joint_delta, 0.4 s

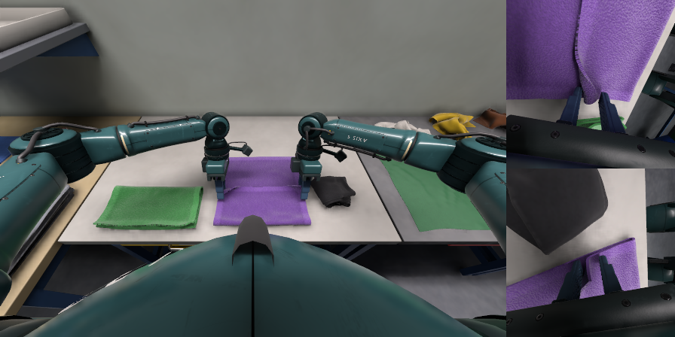R joints 72 34 -89 87 -87 94 -36, 414 -156 829, -38 0 -92, -92 1 38, 27. L joints 74 25 -92 84 95 -91 -32, 414 99 829, -37 0 -93, -93 0 37, 28. Torso joints 386. Base. Head 0 50. Camera 106 0 1309, 64 0 -77, 0 -100 0

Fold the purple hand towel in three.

R511501501502459472499504 L511497501497461522497503
